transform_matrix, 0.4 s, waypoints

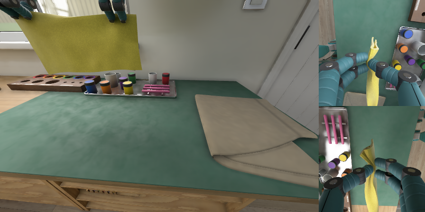R 480 83 254, 1 0 -100, -100 -1 -1, 0, tips 0 -6 141, 12 12 146, -12 11 145. L 479 268 258, 0 0 -100, 100 -1 0, 0, tips 0 2 141, 12 -14 144, -12 -12 145. Base. Head 0 33. Camera 198 0 215, 84 0 -55, 0 -100 0
right matrix: 0.006 -1.000 0.009 0.480 -1.000 -0.006 -0.005 0.083 0.005 -0.009 -1.000 0.254; gripper: 0.000; thumb: 0.000 -0.006 0.141; index: 0.012 0.012 0.146; middle: -0.012 0.011 0.145
left matrix: 0.012 1.000 -0.001 0.479 1.000 -0.012 -0.002 0.268 -0.002 -0.001 -1.000 0.258; gripper: 0.000; thumb: 0.000 0.002 0.141; index: 0.012 -0.014 0.144; middle: -0.012 -0.012 0.145
base: 0.000 0.000 0.000
head: 0.000 0.578

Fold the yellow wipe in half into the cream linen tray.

right matrix: 0.006 -1.000 0.009 0.479 -1.000 -0.006 -0.006 0.083 0.006 -0.009 -1.000 0.255; thumb: 0.000 0.016 0.127; index: 0.012 -0.011 0.134; middle: -0.012 -0.009 0.135
left matrix: 0.012 1.000 -0.001 0.478 1.000 -0.012 -0.002 0.268 -0.002 -0.001 -1.000 0.258; thumb: 0.000 -0.020 0.127; index: 0.012 0.002 0.137; middle: -0.012 0.010 0.134
base: 0.002 0.042 0.001
